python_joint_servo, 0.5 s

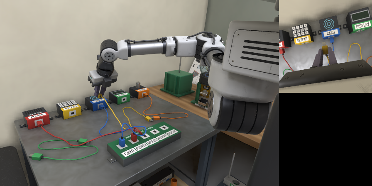R joints 51 103 -91 109 78 -72 -118, 812 34 966, 45 -1 -90, 0 -100 1, 18. Torso joints 631. Base. Camera 75 409 1286, 72 -59 -36, -62 -78 3
arm.servo_j([0.882, 1.794, -1.587, 1.897, 1.365, -1.260, -2.053])
arm.gripper.move(0.018)
torso.move(0.631)
base.move(0.000, 0.000, 0.000)

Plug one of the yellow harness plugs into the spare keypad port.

arm.servo_j([0.637, 1.753, -1.684, 1.853, 1.271, -1.277, -1.854])
arm.gripper.move(0.000)
